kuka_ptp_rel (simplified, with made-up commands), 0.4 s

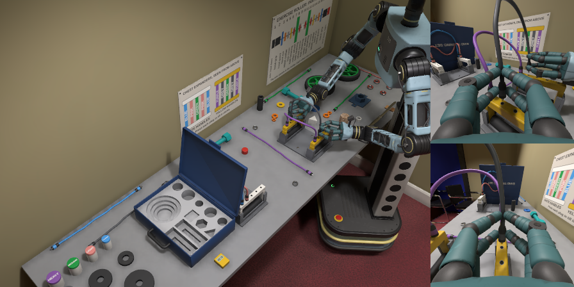R joints 15 28 -63 84 36 21 80, 468 32 157, 65 76 -3, 76 -65 4, 1, tips 18 -7 132, 19 10 132, -19 12 131, -19 -12 131. L joints -12 40 -67 103 82 71 29, 341 139 158, 100 -6 2, -6 -100 -2, 0, tips 19 6 132, 19 -10 132, -19 -11 131, -19 12 131. Torso joints 818. Base. Camera 732 1638 1447, 5 -73 -68, -100 -6 0

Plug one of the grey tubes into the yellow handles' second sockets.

R: PTP_REL {A1 0.58, A2 -0.78, A3 -1.01, A4 -2.27, A5 -0.19, A6 1.14, A7 0.90}
R: GRIP(0.0)
L: PTP_REL {A1 0.48, A2 -1.35, A3 -0.32, A4 -3.40, A5 -1.43, A6 0.71, A7 2.54}
L: GRIP(0.0)
